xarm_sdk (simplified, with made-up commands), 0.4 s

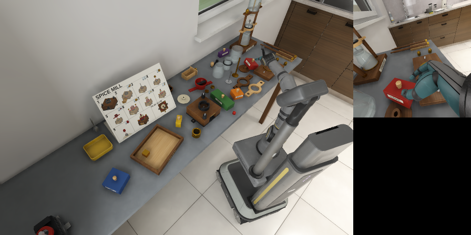R 588 -153 954, 79 19 -58, 3 -96 -26, 19, tips 13 18 104, 13 61 106, 5 37 62. Base. Camera -407 765 1856, 59 -18 -79, -31 -95 -1
arm.set_servo_cartesian([588.3, -153.0, 954.3, -155.6, -50.3, -17.2])
arm.set_gripper_position(198)
arm.move_thumb(12.6, 17.6, 104.4)
arm.move_index(12.8, 61.0, 105.5)
arm.move_middle(5.4, 36.9, 62.2)
base.move(0.0, 0.0, 0.0)

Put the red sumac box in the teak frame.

arm.set_servo_cartesian([590.6, -162.0, 948.8, -154.8, -50.1, -17.8])
arm.set_gripper_position(201)
arm.move_thumb(12.3, 17.0, 104.3)
arm.move_index(12.3, 61.3, 106.0)
arm.move_middle(5.4, 36.9, 61.9)
base.move(0.0, 0.1, 0.0)
